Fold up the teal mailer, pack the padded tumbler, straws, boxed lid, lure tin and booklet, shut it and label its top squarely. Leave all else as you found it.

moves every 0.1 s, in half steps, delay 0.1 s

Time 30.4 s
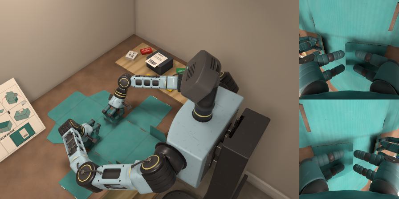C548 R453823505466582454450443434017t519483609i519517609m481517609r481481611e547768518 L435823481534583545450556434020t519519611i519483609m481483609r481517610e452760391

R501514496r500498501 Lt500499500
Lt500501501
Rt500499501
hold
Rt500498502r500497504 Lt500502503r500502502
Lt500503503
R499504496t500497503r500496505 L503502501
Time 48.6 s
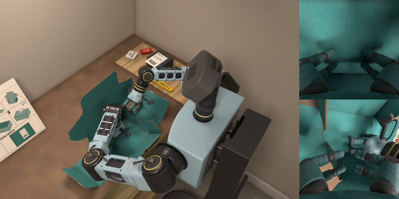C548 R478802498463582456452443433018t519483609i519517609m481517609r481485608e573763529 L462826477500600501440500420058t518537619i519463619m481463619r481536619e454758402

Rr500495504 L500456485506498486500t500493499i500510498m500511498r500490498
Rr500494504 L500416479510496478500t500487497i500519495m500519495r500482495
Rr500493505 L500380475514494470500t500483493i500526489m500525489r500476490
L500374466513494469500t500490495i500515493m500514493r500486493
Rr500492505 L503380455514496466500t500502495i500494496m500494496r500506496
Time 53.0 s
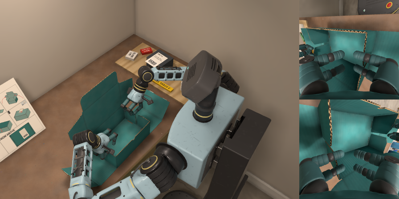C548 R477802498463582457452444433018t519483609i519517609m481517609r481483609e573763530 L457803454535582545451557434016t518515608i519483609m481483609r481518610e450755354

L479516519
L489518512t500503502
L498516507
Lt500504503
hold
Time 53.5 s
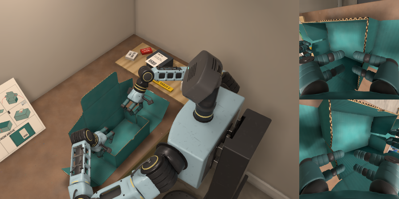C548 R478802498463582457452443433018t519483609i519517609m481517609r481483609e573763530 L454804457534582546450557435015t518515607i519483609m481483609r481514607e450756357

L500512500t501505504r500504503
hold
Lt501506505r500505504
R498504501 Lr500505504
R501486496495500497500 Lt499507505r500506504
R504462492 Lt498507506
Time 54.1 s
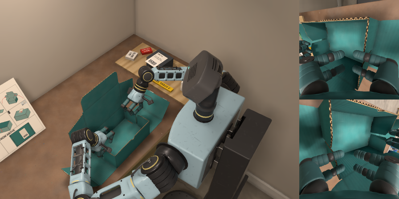C548 R478802498463582457452443433018t519483609i519517609m481517609r481483609e573763530 L454804457533583545450556434015t521515607i519483609m481483609r481515608e450756357

R513442496494500495500 Lt498508506r500506504
R525432507498500494500r500500501
R553436536501500491500r500506496 Lr500507505
R579448565507500489500r500507495 Lt500507504r500508506
R596468591511500488500r500506496
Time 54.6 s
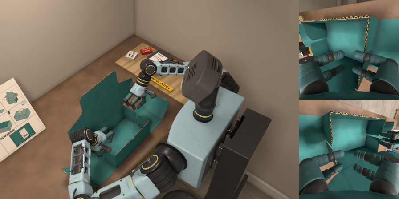C548 R483791500466583456450444434018t519483609i519517609m481517609r481479612e575760532 L454804457533583545450556434017t519516609i519483609m481483609r481515607e450756357

R603488606513500489500e592430519
R601510613513500489500e592432511 Lr500509506
R598526616513500489500e583434505 Lr500509506
R594540617511500488500e571444498 Lt500506503
R589548616511500488500e560448496 Lr500510506
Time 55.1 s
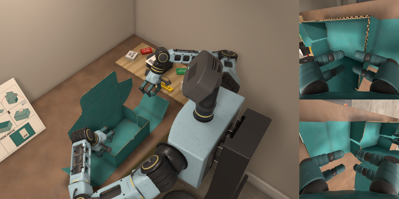C548 R502791520471588463447453430018t519483609i519517609m481517609r481483609e592747535 L454803457533583545450556434017t519517610i519483609m481483609r481515608e450756357

R585558609512498490500
R578570599512498492500
R560588577510500493500 Lr500510507
R542604554
R522606529 Lr500511507
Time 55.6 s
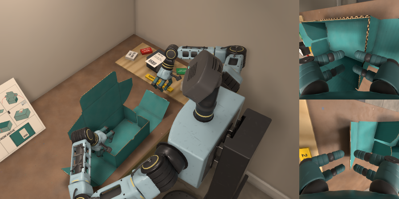C548 R517804540476592468445460427018t519483609i519517609m481517609r481483609e601740534 L454803457533583545449556434018t518518610i519483609m481483609r481516608e450756357

R507594508502500499500 Lt501504502
R493552490497500503500
R481508473492500507500t500496500i500504500m500504500r500496500 Lt500503502
R468476460485500513500 Lr500511507
R461464451480500517500t500494500i500506500m500506500r500494500
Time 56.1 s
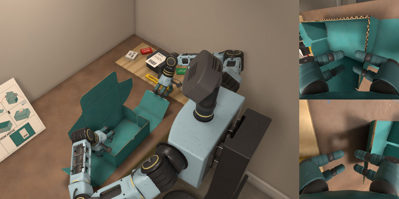C548 R518816540475591467445458428021t519481609i519518609m481518609r481482609e600745533 L454803457533583545449556434018t519518609i519483609m481483609r481516609e450756357

R458472448476500518500i500505500m500505500
R458484448478500516500t500495501i500505501m500505501r500495501 Lr500512507
R462508453483500512500m500504501 Lt500503503
R465526457t500497502i500504502m500504502r500496502
R468542458497500503500t500498502i500503502m500504503 Lt501502503
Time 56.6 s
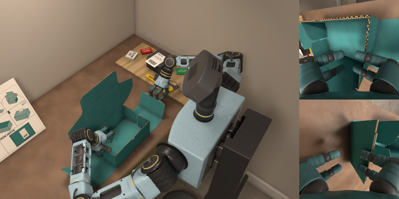C548 R510813531466583455450444434034t519475610i519525610m481525609r481475610e599747533 L454803457532583545449556434018t518518609i519483609m481483609r481516609e450756357

R467550456503500497500t500497502i500503502m500505503r500497502
R465552455508500493500t500498502i500502502m500505504
R463550455512500492500t500499501 Lr500513507
R468546458514500491500 Lt499504502
R473540467514500491500m500502501
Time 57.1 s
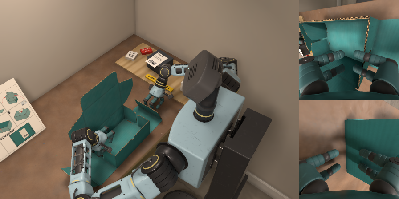C548 R504822523468585457449447433040t519472612i519528612m481529613r481472612e594755531 L454803457532583545449556434016t520516609i519483609m481483609r481517609e450756357

R482528476512500492500
Lt499504502
hold
R497508497m500501500r500499501
Rt500498501 Lt500504502
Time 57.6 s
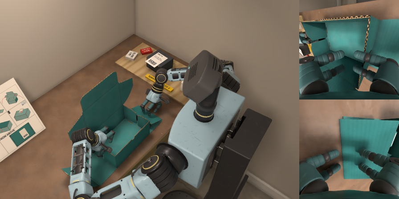C548 R502826520471588463447453429039t519473612i519528613m481529613r481473612e591758530 L454803457532583545449556434017t518517609i519483609m481483609r481517609e450756357

hold
R497506497t500498502
R493506492m500501500r500498502
R489506487t500497502
R486508483
R486508483496500501500t499497502
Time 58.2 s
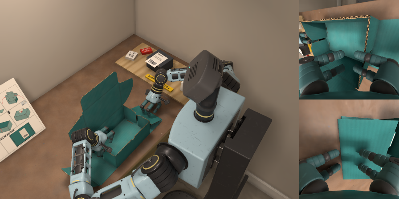C548 R501826519472589463447454429039t519473612i519528612m481528612r481472612e590759530 L454803457532583545449556434017t518517609i519483609m481483609r481517609e450756357

R489504487488500508500t499497502r500498501
R493500492476500516500
R497494497467500523500t500497502
R499490498464500526500t500497502
R499482498465500528500
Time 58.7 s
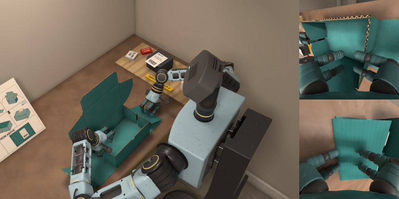C548 R500824517465582454451442435040t518472612i519528612m481528612r481472613e591759530 L454803457532583545449556434017t518517609i519483609m481483609r481517609e450756357

R497474499466500525500
R495462497470502524500e516498497
R492450496473500521500 Lr500511507
R490440488477500520500t500501500i500497499m500498499r500503499
R484432482478500517500t500504499i500494498m500494498r500506498 Lt500503503
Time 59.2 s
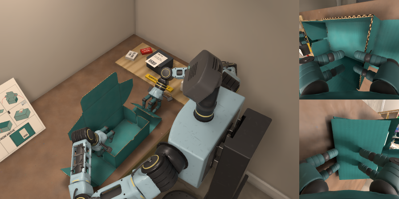C548 R500818517454564439461424449042t519470614i519528613m481528613r481470614e594760529 L454803457532583545449556434017t518517609i519483609m481483609r481518610e450756357

R478428471478500517500
R472424465478500516500t500504498r500506498 Lr500510506
R464426453480498515500i500500499m500499499r500504498
R455432443483498512500t500502498i500500498m500499498r500503498 Lr500510505
R450442436t500501498m500500498r500501498 Lt501504503r500509505
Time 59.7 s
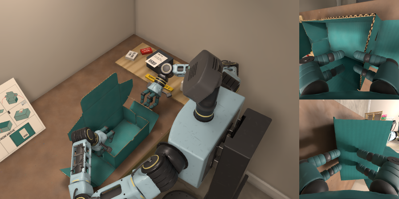C548 R496804512448551431469414459032t519475611i519523610m481523610r481475611e596758529 L454803457532583545449556434017t518516609i519483609m481483609r481518610e450756357

R450456436494500506500
R461480449r500500499
R472506465 Lt500505503
R483528478500500500500t500498502i500502502m500502502r500498502e486514496
R486546483501500497500i500503502m500503502r500496503 Lr500508504
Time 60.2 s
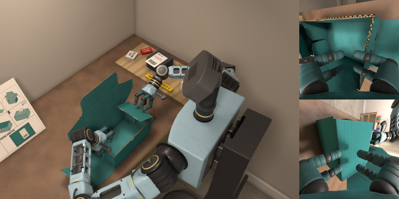C548 R489798502447547430472412462028t519479608i519523609m481523609r481479607e592761528 L454803457533583545449556434016t520516609i519483609m481483609r481518610e450756357

R489558485503500497500t500487510i500513510m500513510r500487510
R486566481505500496500t500479513
R487542485507500496500t500484509i500510507m500510507r500487509 Lt499506504r500507504
R489524485510502493500t500496501i500503500m500503501r500495502
R489518485517500488500i500500499r500498501
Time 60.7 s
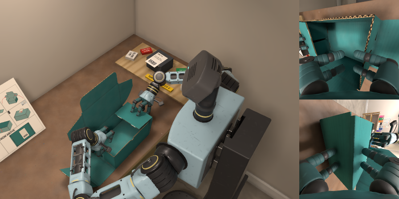C548 R487807500448550431470413460056t519463619i519535619m481535618r481466617e589764527 L454803457533583545449556434017t520516609i519483609m481483609r481517609e450756357

R488518483524500482500t500503498 Lt498506503
R489522485529500478500i500499499 Lr500507505
R491522486534500475500t500507495
R492530488537500471500t500505499i500493499m500493499r500507499
R492538488540500468500t500503500
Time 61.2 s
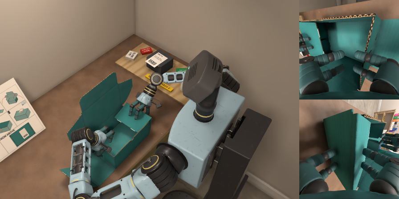C548 R485809498455566440460425447049t519468615i519534617m481535617r481465617e586763529 L454803457533583545449556434018t518518609i519483609m481483609r481517609e450756357

R492546488543500465500i500494499r500506498
R494502500500500500500 L494504500500500500500t501504503
R494504500493500504500 Lr500505503
hold
Lr500505503
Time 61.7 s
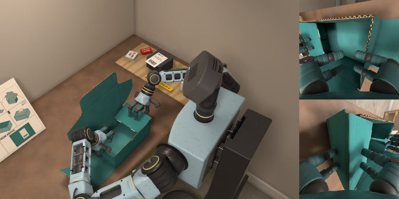C548 R485809498459573445456432442047t519469617i519532616m481533616r481469616e583761530 L454803457532584545448555434019t518519610i519483609m481483609r481518610e450756358

Rr500503500 Lt500501502r500504503
Rm500495499 Lt500500501r500504502
Lt500499500
L501508497501500496500r500504502
R497506499 L501510497t500499499r500504502
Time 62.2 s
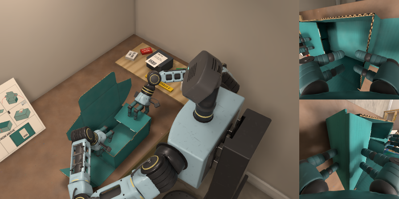C548 R485809498459573446456432441047t519469617i519532616m481532617r481469616e583761530 L453803457532584545448555434019t518519611i519483609m481483609r481518610e449756358

L499512496503500495500t500499499r500504502
L499514496502500493500t500499499
Rm500496499 L499516496t500499499r500504503
L499518496502500493500
L499520496
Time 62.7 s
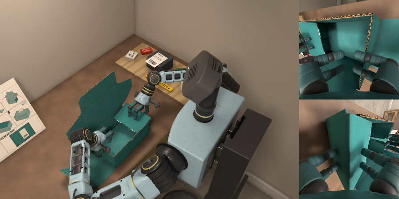C548 R485809498459573446456432441047t519469617i519532616m481532617r481469616e583761530 L453803457533583545449556435017t518516609i519483609m481483609r481515607e450756357

L499520496502500493500
R497504499496500501500i500498500m500498500r500501500 L499520496t501502501r500508506
R496500501490500507500t500499500i500501500m500501500r500499500 L499520498t501503502r500510507
R496496501483500512500t500497503i500503503m500503503r500496503 Lt501504503r500511508
R495492504480500515500t500497503 Lt500505504r500512509
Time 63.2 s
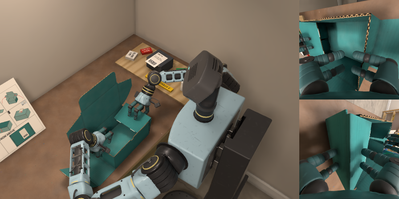C548 R485808498457570443458429444050t519467617i519534617m481534617r481468616e584762530 L453804457534582546450557435015t519514607i519483609m481483609r481513606e450757357

R494492502480500515500i500502502m500502502 Lr500513509
R493494498483500512500 Lt499506504r500514509
R490498495487500511500 Lt499506504r500515510
R489502491r500501500 Lt499506504r500516510
R489502491493500504500 Lt500506504r500517510
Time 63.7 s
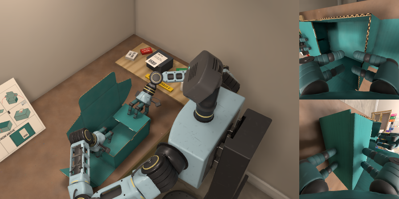C548 R484807498452560436464420452055t519465620i519536619m481536619r481465619e585763529 L453804457534583545450557434016t519516608i519483609m481483609r481513607e450756357

Lt500506504r500518510
Rr500501500
Lr500518510
Rr500501500 Lr500518510
Lr500519510
Rt500498500i500499499m500499499r500499500
R495510497505500496500t500500499i500497499m500498499r500502499 Lt500505504r500519509
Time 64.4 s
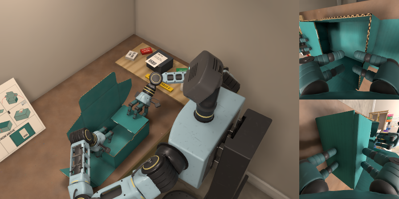C548 R483807497451558435465419454054t519465619i519536619m481536619r481465619e585764528 L453803457533583545450556434017t519517609i519483609m481483609r481515608e450756357

R494518495510500493500t500503499i500493499m500494499r500506499 Lr500519509
R494526494519500486500i500494499 Lr500519509
R492532494526500481500t500503499m500494499r500504499 Lr500519509
R491534492530500476500i500496498
R492534494535500472500i500497499
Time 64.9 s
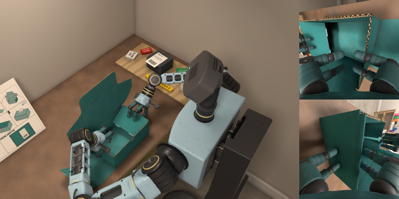C548 R483810496454566440461424448047t519468618i519531618m481532618r481470617e583764529 L453803457533583545450556434017t519517609i519483609m481483609r481517609e450756357

R492532496537500471500r500501500
R493528498540500468500
R493522498540500468500t500502498i500497498m500498498r500502498
R494520500542500468500i500497498m500497498r500503498
R494518502543500470500t500503498i500496498m500496497r500504498
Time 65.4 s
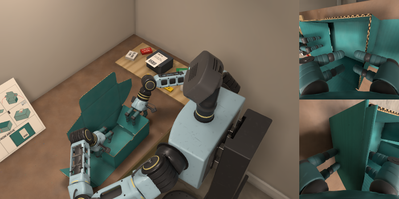C548 R483816496469585458449448432044t519469617i519529617m481529617r481471617e575763529 L453803457533583545450556434017t519517609i519483609m481483609r481517609e450756357

R497516505541500470500t500503498i500495497m500495497r500505497 Lr500519510
R501514508539500471500t500504498i500494497m500494497r500506497
R501512510537502471500t500504497i500493496m500494496r500506496
R504512513535502472500t500505497i500493496m500494496r500506496
R507514517532500475500t500504497i500493496m500493496r500505496
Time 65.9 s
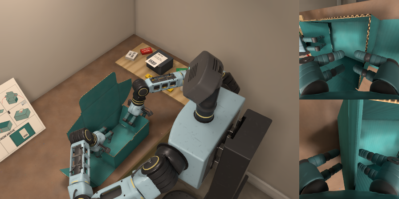C548 R483819497487598483441478422034t519474614i519524613m481524613r481477613e563763528 L453803456533583546450556434018t519517610i519483609m481483609r481517609e450756357

R507516517527500479500t500505495i500492494m500492494r500506495 Lt499504503
R504514513520500485500t500506493i500490492m500490492r500507493
R501510510513500489500t500510493i500487491m500487491r500510493
Rt500508496i500488493r500508495 Lt500504502
R501504508i500489494m500489493
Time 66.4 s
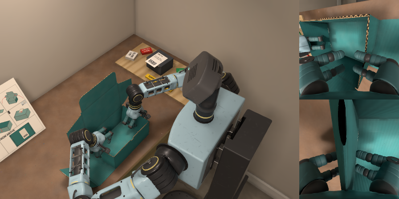C548 R485820498499600500440500420020t519482607i519518607m481518608r481485606e556763526 L453803456533583546450556434018t517518610i519483609m481483609r481516609e450756357

Rr500507496 Lt501503502
Rt500503498i500490494m500491494
R499504504m500491494r500507496
Rt500503497i500490493m500490493r500508495
Rt500503497i500490493 Lt501502502
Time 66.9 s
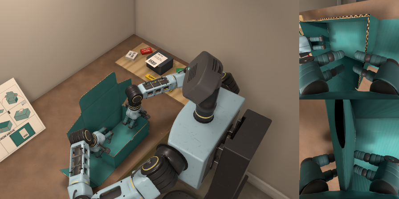C548 R485821499501600502439502420012t519486606i519515607m481515607r481487605e555763526 L453803456533583546450556435018t517518610i519483609m481483609r481516609e450756357

Rt500504497i500490492m500490493r500508494 Lr500520510
R499504504i500490492r500509494
Rt500504496i500489491m500490492r500509493
hold
Rr500509493 Lt501503502
